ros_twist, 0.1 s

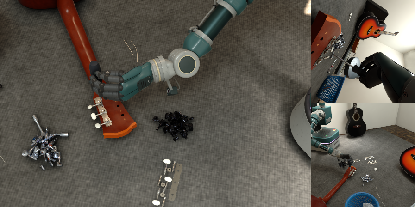R 589 -529 173, 56 -80 -19, 83 55 13, 18, tips 9 28 124, 24 61 125, 4 62 126, -12 62 122, -27 57 109. Camera 823 -87 1004, -34 -33 -88, -80 60 8

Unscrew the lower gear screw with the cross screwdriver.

twist: {linear: {x: -0.005, y: -0.034, z: -0.018}, angular: {x: 0.01, y: 0.14, z: -0.73}}
gripper: {position: 0.003}
thumb: {thumb_x: 0.000, thumb_y: 0.000, thumb_z: 0.000}
index: {index_x: 0.000, index_y: 0.000, index_z: 0.000}
middle: {middle_x: 0.000, middle_y: 0.000, middle_z: 0.000}
ring: {ring_x: 0.000, ring_y: 0.000, ring_z: 0.000}
little: {little_x: 0.014, little_y: -0.002, little_z: 0.002}
